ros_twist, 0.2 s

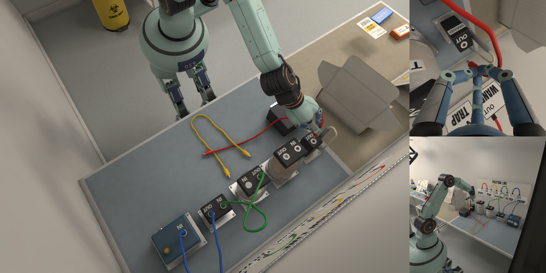R 665 94 200, 54 41 -73, 54 50 68, 2, tips 0 -8 144, 10 2 146, -8 4 146. Base. Camera 785 -415 991, -35 22 -91, 57 82 -2

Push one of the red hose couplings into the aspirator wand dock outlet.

twist: {linear: {x: 0.040, y: 0.043, z: -0.085}, angular: {x: 0.11, y: 0.22, z: -0.01}}
gripper: {position: 0.000}
thumb: {thumb_x: 0.000, thumb_y: 0.000, thumb_z: 0.000}
index: {index_x: 0.000, index_y: 0.000, index_z: 0.000}
middle: {middle_x: 0.000, middle_y: 0.000, middle_z: 0.000}
cmd_vel: {linear: {x: 0.000, y: 0.000}, angular: {z: 0.00}}
